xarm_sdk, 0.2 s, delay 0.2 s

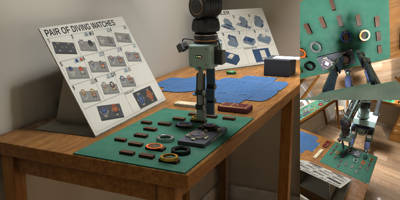R 474 -45 59, -1 -1 -100, -9 -100 1, 51. Base. Camera 89 1231 399, 39 -89 -23, -92 -39 -2
arm.set_servo_cartesian([473.9, -44.9, 58.5, 179.6, 0.3, -5.2])
arm.set_gripper_position(313)
base.move(0.0, 0.0, 0.0)

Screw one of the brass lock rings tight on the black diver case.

arm.set_servo_cartesian([515.2, -113.2, 54.9, 179.6, 0.2, -5.1])
